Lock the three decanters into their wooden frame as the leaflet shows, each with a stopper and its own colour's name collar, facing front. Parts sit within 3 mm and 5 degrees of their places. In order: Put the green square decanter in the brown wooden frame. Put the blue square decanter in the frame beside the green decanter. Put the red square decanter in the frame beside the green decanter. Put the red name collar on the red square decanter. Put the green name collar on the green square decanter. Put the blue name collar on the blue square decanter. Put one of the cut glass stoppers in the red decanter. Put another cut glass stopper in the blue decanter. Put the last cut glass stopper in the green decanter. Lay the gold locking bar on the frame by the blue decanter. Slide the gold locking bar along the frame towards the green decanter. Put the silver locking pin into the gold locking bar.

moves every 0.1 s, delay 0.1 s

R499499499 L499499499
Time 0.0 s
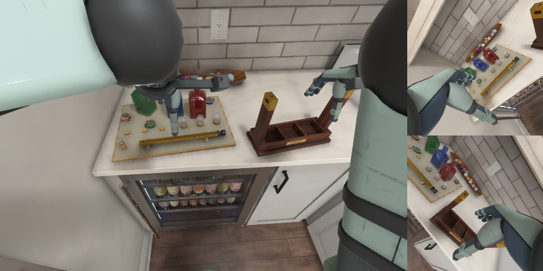C548 R571568339500600500480500598081t513490603i518589604m503590605r489590602e534508273 L484562323500600500519500402080t513510603i518411604m503411605r489410602e438508257 E489548

E490499
E466498
L500500498 E432496
E402494
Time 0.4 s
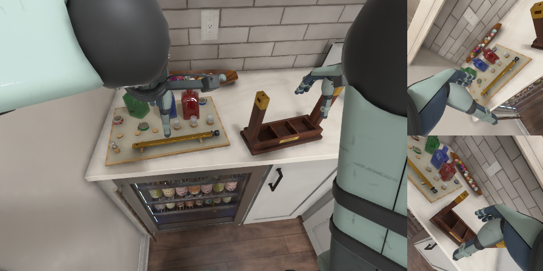C548 R558568347500600500468500595081t513490603i518589604m503590605r489590602e528508276 L473563321500600500531500405080t513510603i518411604m503411605r489410602e435508250 E482547

R500499498 E384493
E384493
E403495
E436497
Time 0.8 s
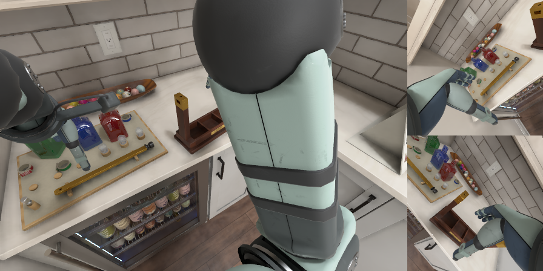C546 R498569360500600500428500569081t513490603i518589604m503590605r489590602e504508284 L434563298500600500571500430080t513510603i518411604m503411605r489410602e434509217 E454546

hold
hold
hold
hold
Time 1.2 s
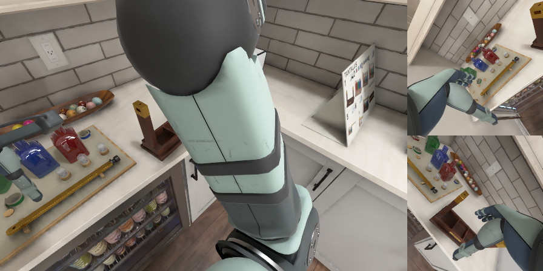C546 R483569359500600500421500561081t513490603i518589604m503590605r489590602e498508284 L427563290500600500579500438080t513510603i518411604m503411605r489410602e436509210 E448545

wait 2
L500499498
R500496498e499497501 L500496498e499497500
R500489498e499490501 L500489498e499490501
R501481499e499483501 L500481498e499483501
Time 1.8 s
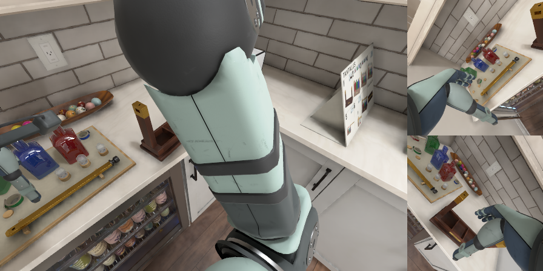C546 R483569358500600499420500561081t513490603i518589604m503590605r489590602e498508284 L427563290500600500579500438080t513510603i518411604m503411605r489410602e436509210 E448545

R501475499e501479500 L501476498e501479500
R501473498e502478500 L501473499e502478500
R500475498e501479500 L501475499e501479501
R500478499e500480501 L500478498e500480501
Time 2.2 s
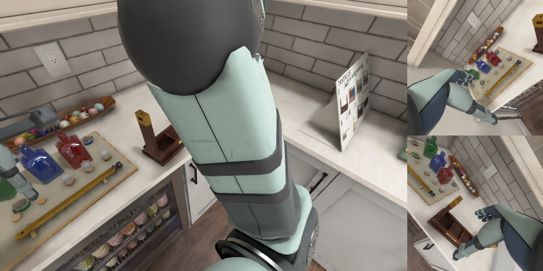C546 R483567359500600500421500561081t513490603i518589604m503590605r489590602e498508284 L427561290500600500579500438080t513510603i518411604m503411605r489410602e436509210 E448545

R500480499e499480501 L500480498e499480501
R500479498e499480501 L500480499e499480501
R501480498e498480501 L501481499e499480501
R501486498e497481502 L501486498e497481502
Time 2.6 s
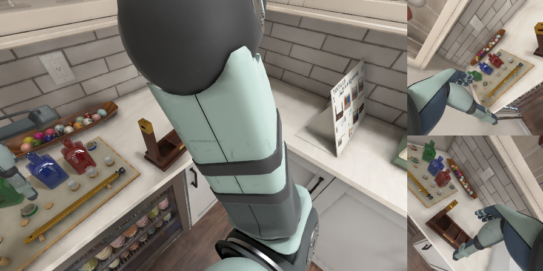C546 R483567359500600499421500561081t513490603i518589604m503590605r489590602e498508284 L427562290500600500579500438080t513510603i518411604m503411605r489410602e437509209 E448545

R501493498e497489502
hold
hold
R500499499 L500498499
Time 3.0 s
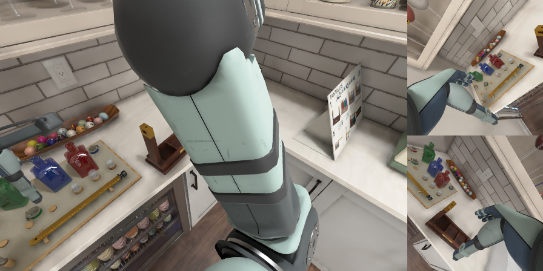C546 R483569359500600499421500561081t513490603i518589604m503590605r489590602e498508284 L427564290500600500579500438080t513510603i518411604m503411605r489410602e436509210 E448545

hold
R500499498 L501500497
R496502499500499500500 L501505496
R490506501500498500500 L500511494e498500497
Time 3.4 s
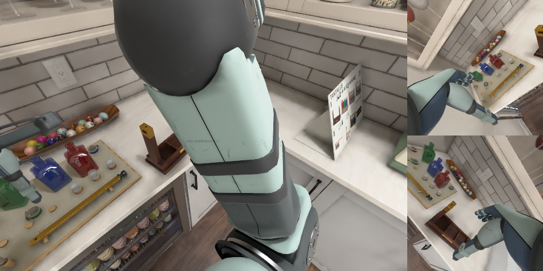C546 R482569359500600499420500560081t513490603i518589604m503590605r489590602e497509285 L427564289500600500579500438080t513510603i518411604m503411605r489410602e435509210 E448545

R480512505501496500500 L500523489499500500500e497500495
R470517509501495500500 L500535485498501500500e491503496
R462522512500494500500 L500544482498501500500e484508499
R457525515500492501500 L500549480498501500500e481510503
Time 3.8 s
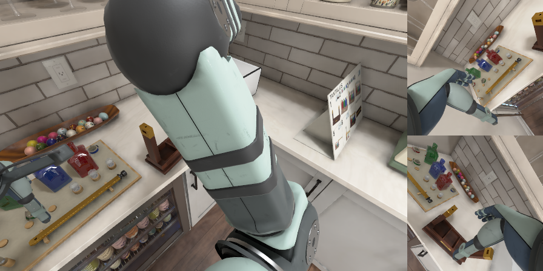C546 R470577363500600500416501554081t513490603i518589604m503590605r489590602e492513291 L427578284500600498578499438080t513510603i518411604m503411605r489410602e431510208 E448545

R454526516501492501500 L501551479497500499500e482511507
R455525517501492501500 L502551479497500499500e484513511
R456525516501492501500 L502551478497501500500e486514514
R457525516500493501500 L502550478e487516518
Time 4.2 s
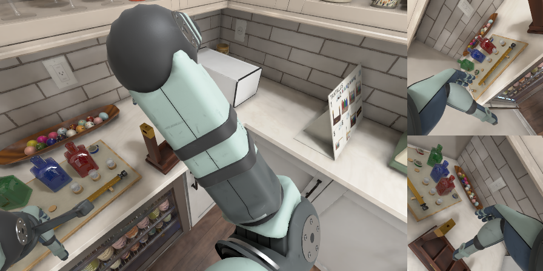C546 R451588370500600500410500543081t513490603i518589604m503590605r489590602e486521302 L427601275500600494578496437080t513510603i518411604m503411605r489410602e425516212 E448545

R458528513500494500500 L502550479498501500500e487518522
R461530510501494500500 L502550479497501500500e488522526
R468529506501495501500 L502550478497501500500
R476524503501497501500 L502550478497501500500
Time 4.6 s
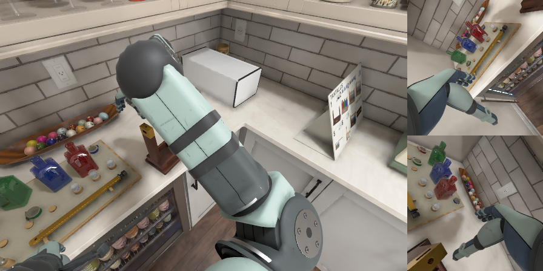C546 R434601376500600500406500535081t513490603i518589604m503590605r489590602e481533311 L428623266500599490577494436080t513510603i518411604m503411605r489410602e421524223 E448545

R485516500 L502550477497501499500
R492509499500499501500 L503550477498501499500
R497504498500499500500 L503550477498501500500e490544530
L503549478497502500500
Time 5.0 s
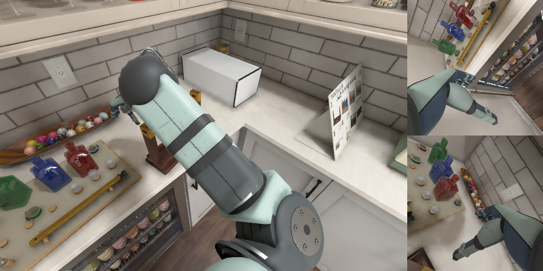C546 R429606376500600500406500533081t513490603i518589604m503590605r489590602e479537314 L429645257501599486576490435080t513510603i518411604m503411605r489410602e418540236 E448545

L502550478497502500500
L502550478498501499500
L503549477498501499500
L503549477497502499500
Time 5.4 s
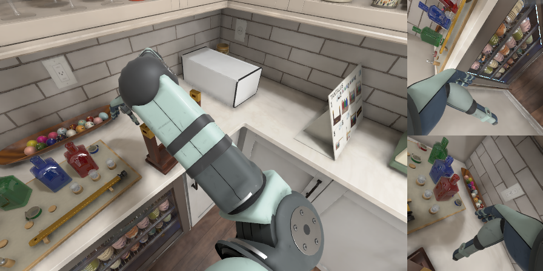C546 R429607376500600500406500533081t513490603i518589604m503590605r489590602e479537313 L429667248502598482574487434080t513510603i518411604m503411605r489410602e416562245 E448545

L504550477497502499500e491552499
L504549476497502499500e490550492
L505549476498502499500
L505549476498502499500
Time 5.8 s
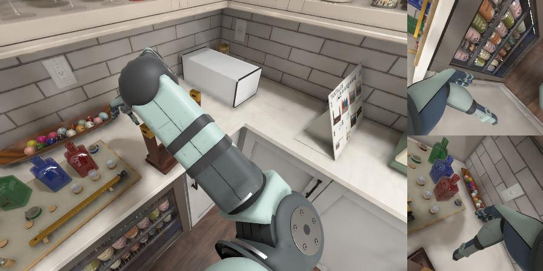C546 R429607376500600500406500533081t513490603i518589604m503590605r489590602e479537314 L431689238502597477572483432080t513510603i518411604m503411605r489410602e413584243 E448545

L505548476497503499500
L506548476497503498500e502536488
L507548475497503498500e505535489
L507547474497503497500
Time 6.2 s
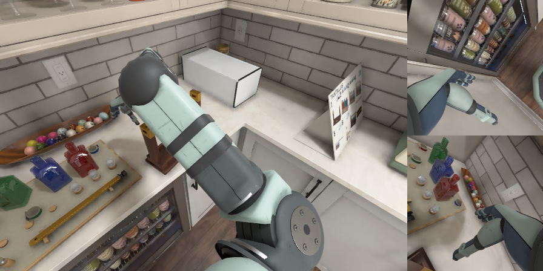C546 R429607376500600500406500533081t513490603i518589604m503590605r489590602e479537314 L433711228503596473568478430080t513510603i518411604m503411605r489410602e414602238 E448545

L508547475497503497500
L509547475498503497500
L510547474498503496500
L511546473497503496500
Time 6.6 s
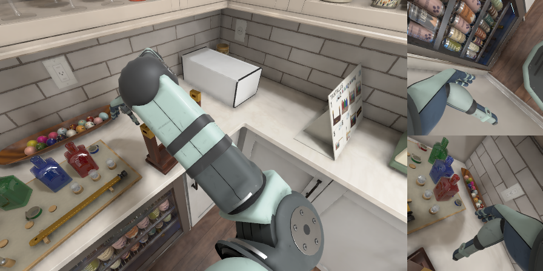C546 R429607376500600500406500533081t513490603i518589604m503590605r489590602e479537314 L437732217507595468564472428080t513510603i518411604m503411605r489410602e423618234 E448545

L514545473497503496500
L516543472497504495500
L518542470496503494500
L521540470496502493500
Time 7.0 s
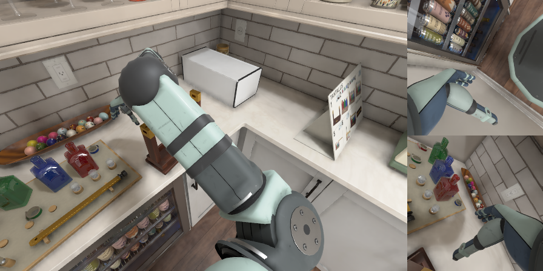C546 R429607376500600500406500533081t513490603i518589604m503590605r489590602e479537314 L443751205512592463558463427080t513510603i518411604m503411605r489410602e433633224 E448545

L527535471497501492500
L532529472497499490500
L538522476496494489500
L539516481496490490500
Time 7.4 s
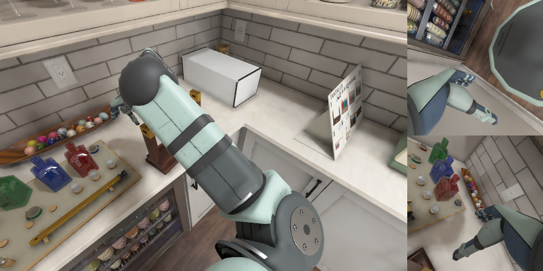C546 R429607376500600500406500533081t513490603i518589604m503590605r489590602e479537314 L457764193526587458553451431080t513510603i518411604m503411605r489410602e444643210 E448545

L537512489496487492500
L532509494497485494500
L525507497497487496500
L518506499498489497500
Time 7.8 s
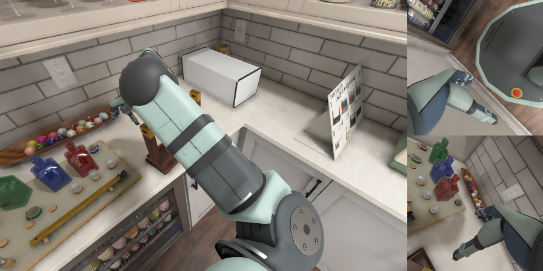C546 R429607376500600500406500533081t513490603i518589604m503590605r489590602e479537314 L472768189543581461560442445080t513510603i518411604m503411605r489410602e452647202 E448545

L512504500499492498500
L507503499499496499500
L504501500
L502500500500499500500
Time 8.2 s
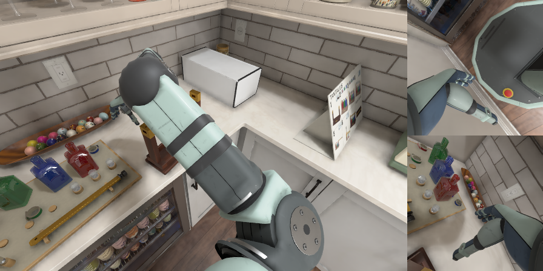C546 R429607376500600500406500533081t513490603i518589604m503590605r489590602e479537314 L475770189547580463563440451080t513510603i518411604m503411605r489410602e455648200 E448545

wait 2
L500500500
hold
R501498498
hold
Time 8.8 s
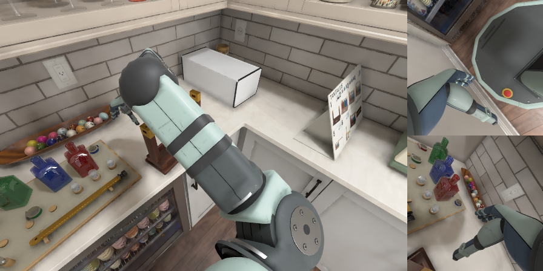C546 R429607376500600500406500533081t513490603i518589604m503590605r489590602e479537314 L475770189548580463563440451080t513510603i518411604m503411605r489410602e455648200 E448545

hold
R501499498
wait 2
B500499503
B502498512
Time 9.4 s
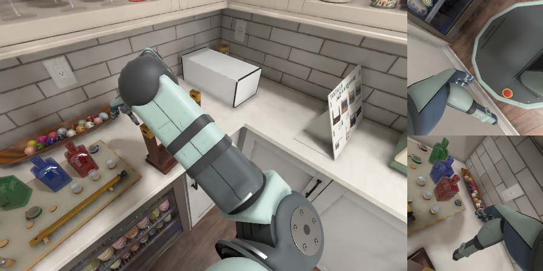C546 R429606376500600500406500533081t513490603i518589604m503590605r489590602e479537314 L475770189548580463563440451080t513510603i518411604m503411605r489410602e455648200 E448545

B503495525
B505492539
B507490550
B508489559
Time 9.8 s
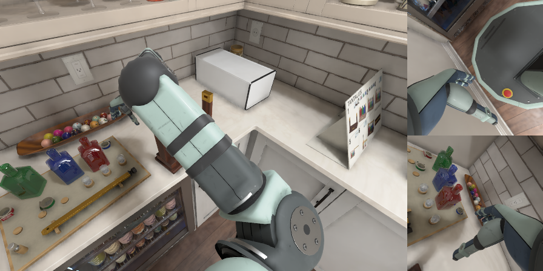C546 R429606376500600500406500533081t513490603i518589604m503590605r489590602e479537314 L475770190548580463563440451080t513510603i518411604m503411605r489410602e455648200 E448545

B509487567
B510486573
B510486575
B510486575
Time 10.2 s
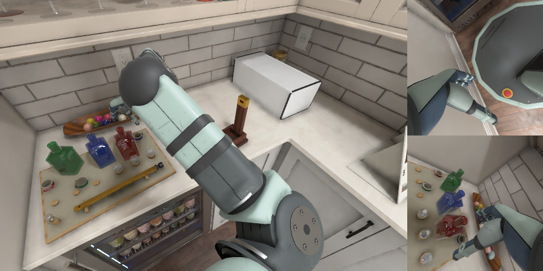C546 R429606376500600500406500533081t513490603i518589604m503590605r489590602e479537314 L475770189548580463563440451080t513510603i518411604m503411605r489410602e455648200 E448545

B510486573
B510487569
B508488561
B507490552
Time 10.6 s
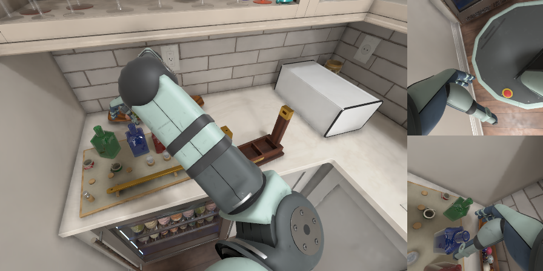C546 R429607376500600500406500533081t513490603i518589604m503590605r489590602e479537314 L475770189548580463563440451080t513510603i518411604m503411605r489410602e455648200 E448545

B505492541
B504494529
B502497515
hold
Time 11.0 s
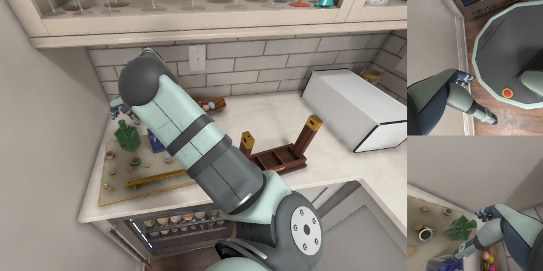C546 R429606376500600500406500533081t513490603i518589604m503590605r489590602e479537314 L476770189548580463563440451080t513510603i518411604m503411605r489410602e455648200 E448545

R501499499
hold
hold
hold
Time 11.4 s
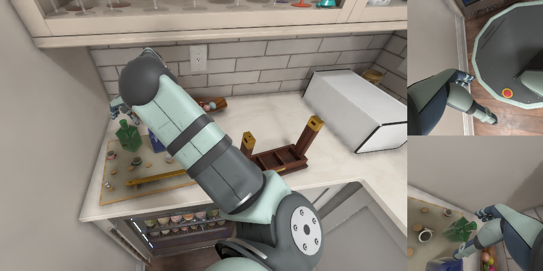C546 R429606376500600500406500533081t513490603i518589604m503590605r489590602e479537314 L475770189548580463563440451080t513510603i518411604m503411605r489410602e455648200 E448545

R497501502
R493503506
R486506511
R481508516
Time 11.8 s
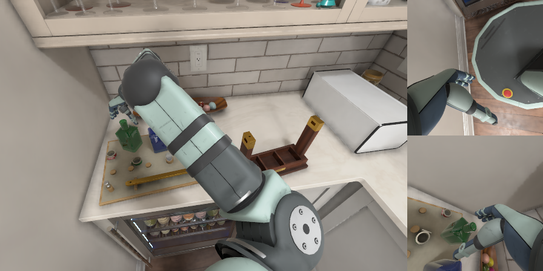C546 R425608379500600500406500533081t513490603i518589604m503590605r489590602e479541318 L475770190548580463563440451080t513510603i518411604m503411605r489410602e455648200 E448545

R479509517
R481508515
R486504510500499501500
R492501505
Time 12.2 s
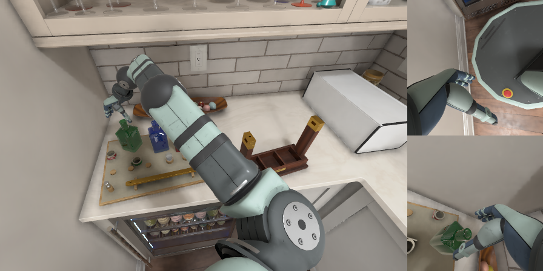C546 R417612385501600500405501533081t513490603i518589604m503590605r489590602e482553327 L475770189548580463563440451080t513510603i518411604m503411605r489410602e455648200 E448545

R498499501
R500499499
hold
hold
